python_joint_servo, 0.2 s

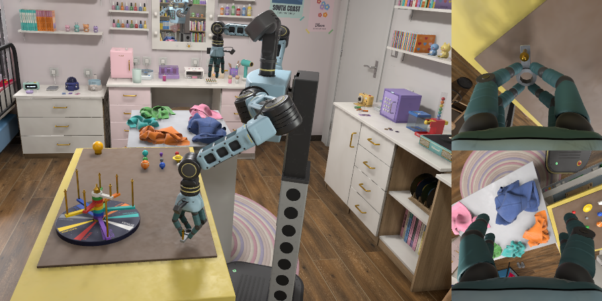R joints 14 130 -8 102 -50 91 94, 354 -442 371, 0 0 -100, 0 100 0, 112, tips 19 -66 131, 19 66 131, -19 66 131, -19 -66 131. L joints 65 126 -99 118 -92 57 -18, 188 547 56, 0 1 -100, 98 -18 0, 10, tips 19 12 131, 19 -14 131, -19 -11 130, -19 10 129. Torso joints 723. Base. Camera -134 1639 766, 18 -92 -36, -98 -22 5
right.servo_j([0.251, 2.262, -0.135, 1.779, -0.881, 1.587, 1.647])
right.gripper.move(0.112)
right.move_thumb(0.019, -0.066, 0.131)
right.move_index(0.019, 0.066, 0.131)
right.move_middle(-0.019, 0.066, 0.131)
right.move_ring(-0.019, -0.066, 0.131)
left.servo_j([1.130, 2.191, -1.736, 2.063, -1.602, 0.989, -0.323])
left.gripper.move(0.010)
left.move_thumb(0.019, 0.012, 0.131)
left.move_index(0.019, -0.014, 0.131)
left.move_middle(-0.019, -0.011, 0.130)
left.move_ring(-0.019, 0.010, 0.129)
torso.move(0.723)
base.move(0.000, 0.000, 0.000)

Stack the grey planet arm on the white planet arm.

right.servo_j([0.245, 2.263, -0.130, 1.777, -0.880, 1.587, 1.648])
left.servo_j([1.152, 2.111, -1.541, 2.035, -1.533, 1.185, -0.444])
left.gripper.move(0.000)
left.move_thumb(0.019, 0.005, 0.128)
left.move_index(0.019, -0.003, 0.126)
left.move_middle(-0.019, -0.004, 0.128)
left.move_ring(-0.019, 0.005, 0.127)
